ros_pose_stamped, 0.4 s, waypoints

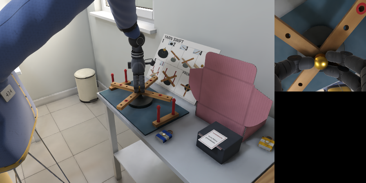R 679 136 83, 0 0 -100, -22 -98 0, 18, tips 0 -22 158, 15 19 160, -15 18 159. Base. Camera 462 -778 617, 19 84 -50, 97 -25 -4
pose: {position: {x: 0.6794, y: 0.1356, z: 0.0826}, orientation: {x: 0.994, y: -0.109, z: 0.002, w: 0.000}}
gripper: {position: 0.0180}
thumb: {thumb_x: 0.0000, thumb_y: -0.0220, thumb_z: 0.1579}
index: {index_x: 0.0152, index_y: 0.0192, index_z: 0.1601}
middle: {middle_x: -0.0152, middle_y: 0.0178, middle_z: 0.1594}
base: {forward: 0.0000, left: 0.0000, turn_left: 0.000}

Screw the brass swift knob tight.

pose: {position: {x: 0.6796, y: 0.1355, z: 0.0825}, orientation: {x: 0.864, y: -0.504, z: 0.003, w: 0.000}}
gripper: {position: 0.0026}
thumb: {thumb_x: 0.0000, thumb_y: -0.0157, thumb_z: 0.1551}
index: {index_x: 0.0152, index_y: 0.0128, index_z: 0.1572}
middle: {middle_x: -0.0152, middle_y: 0.0125, middle_z: 0.1575}
